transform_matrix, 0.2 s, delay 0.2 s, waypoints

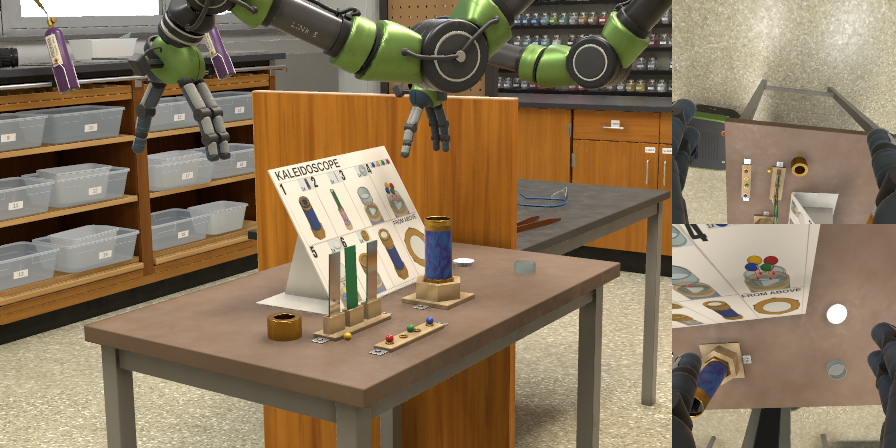R 672 -98 271, 5 3 -100, 9 -100 -2, 126, tips 0 -75 146, 12 74 147, -12 74 147. L 477 749 373, 1 1 -100, 100 9 1, 126, tips 0 75 145, 12 -74 147, -12 -74 147. Base. Camera -640 1719 540, 64 -75 -19, -76 -65 -2
right matrix: 0.994 0.094 0.051 0.672 0.093 -0.995 0.027 -0.098 0.054 -0.022 -0.998 0.271; gripper: 0.126; thumb: 0.000 -0.075 0.146; index: 0.012 0.074 0.147; middle: -0.012 0.074 0.147
left matrix: -0.087 0.996 0.007 0.477 0.996 0.087 0.014 0.749 0.013 0.008 -1.000 0.373; gripper: 0.126; thumb: 0.000 0.075 0.145; index: 0.012 -0.074 0.147; middle: -0.012 -0.074 0.147
base: 0.000 0.000 0.000

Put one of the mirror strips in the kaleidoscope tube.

right matrix: 0.994 0.095 0.053 0.672 0.094 -0.995 0.024 -0.096 0.055 -0.019 -0.998 0.272
left matrix: -0.088 0.996 0.009 0.476 0.996 0.088 0.011 0.751 0.011 0.010 -1.000 0.372
base: 0.005 -0.056 0.001
